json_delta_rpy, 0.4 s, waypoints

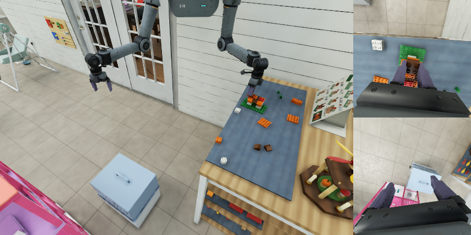R 415 -602 1007, 0 0 -100, 0 100 0, 94. L 371 408 968, -1 0 -100, -82 58 0, 31. Base. Camera 1385 -20 1698, -71 -6 -70, -6 100 -2

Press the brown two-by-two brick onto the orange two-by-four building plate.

{"right": {"position": {"x": 0.1, "y": 0.1, "z": -0.2}}, "left": {"position": {"x": -1.1, "y": 0.7, "z": -2.0}, "rotation": {"roll": 0.1, "pitch": -0.3, "yaw": -0.1}, "grip": 0.00}, "base": {"forward": 0.1, "left": 0.0, "turn_left": 0.0}}
